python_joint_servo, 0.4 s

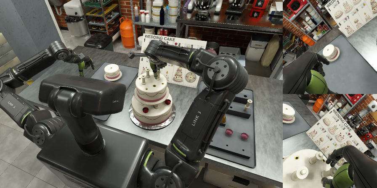R joints 138 17 -120 96 99 -55 60, 513 -16 273, 4 -5 -100, 96 26 2, 35, tips 15 22 124, 24 71 125, 6 72 125, -10 41 63, -21 38 57. L joints 143 78 -120 116 87 -75 38, 439 354 244, -1 -1 -100, -100 0 1, 57, tips 15 2 124, 15 -96 126, 6 -44 74, -10 -40 66, -22 -39 59. Torso joints 443. Base. Camera -148 -251 826, 64 32 -70, 38 -92 -7
right.servo_j([2.402, 0.298, -2.102, 1.684, 1.730, -0.965, 1.047])
right.gripper.move(0.035)
right.move_thumb(0.015, 0.022, 0.124)
right.move_index(0.024, 0.071, 0.125)
right.move_middle(0.006, 0.072, 0.125)
right.move_ring(-0.010, 0.041, 0.063)
right.move_little(-0.021, 0.038, 0.057)
left.servo_j([2.488, 1.358, -2.099, 2.026, 1.510, -1.314, 0.666])
left.gripper.move(0.057)
left.move_thumb(0.015, 0.002, 0.124)
left.move_index(0.015, -0.096, 0.126)
left.move_middle(0.006, -0.044, 0.074)
left.move_ring(-0.010, -0.040, 0.066)
left.move_little(-0.022, -0.039, 0.059)
torso.move(0.443)
base.move(0.000, 0.000, 0.000)

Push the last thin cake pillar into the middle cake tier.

right.servo_j([2.431, 0.383, -2.070, 1.636, 1.794, -1.031, 0.906])
right.move_ring(-0.010, 0.041, 0.065)
right.move_little(-0.021, 0.039, 0.059)
left.servo_j([2.487, 1.357, -2.099, 2.027, 1.509, -1.313, 0.668])
left.move_thumb(0.016, 0.002, 0.124)
left.move_little(-0.021, -0.039, 0.059)
